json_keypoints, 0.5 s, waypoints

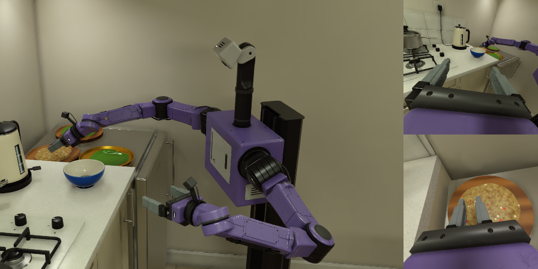R 700 -502 67, 76 -31 -57, -38 -93 0, 24. L 449 344 246, 45 -89 -7, -89 -45 -5, 94. Base. Camera 759 1508 928, -32 -87 -38, -94 33 3
{"right": {"points": [608.7, -464.9, 135.6, 708.3, -481.4, 67.1, 691.5, -522.5, 67.0]}, "left": {"points": [394.1, 450.8, 254.4, 397.9, 318.5, 242.9, 499.4, 370.0, 248.9]}, "base": [0.0, 0.0, 0.000]}

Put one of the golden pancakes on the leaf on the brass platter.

{"right": {"points": [627.2, -469.9, 106.1, 727.6, -485.6, 38.6, 711.3, -527.0, 38.6]}, "left": {"points": [393.7, 450.8, 254.3, 397.4, 318.5, 242.9, 499.0, 369.9, 249.0]}, "base": [0.0, 0.0, -0.001]}
